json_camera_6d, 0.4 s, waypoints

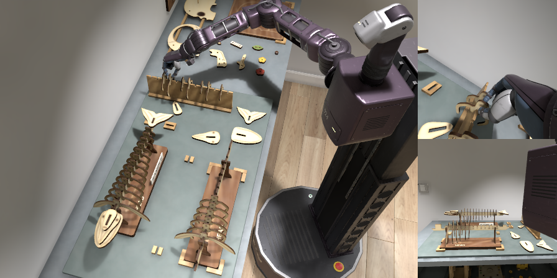R -149 -252 1578, -14 68 72, -95 -30 10, 4, tips 12 27 104, 13 52 105, 5 36 62, -9 34 56, -18 33 50. Base. Camera 1289, 0 -58 -81
{"arm": {"position": [-0.149, -0.252, 1.578], "rotation": [-0.288, 0.663, -0.691, -0.947, -0.305, 0.103], "gripper": 0.004, "thumb": [0.012, 0.027, 0.104], "index": [0.013, 0.052, 0.105], "middle": [0.005, 0.036, 0.062], "ring": [-0.009, 0.034, 0.056], "little": [-0.018, 0.033, 0.050]}, "base": [0.000, 0.000, 0.000]}

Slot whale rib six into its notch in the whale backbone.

{"arm": {"position": [-0.152, -0.249, 1.580], "rotation": [-0.288, 0.663, -0.690, -0.947, -0.305, 0.103], "gripper": 0.000, "thumb": [0.012, 0.033, 0.104], "index": [0.014, 0.044, 0.105], "middle": [0.005, 0.036, 0.062], "ring": [-0.009, 0.034, 0.056], "little": [-0.018, 0.032, 0.050]}, "base": [0.000, 0.000, 0.000]}
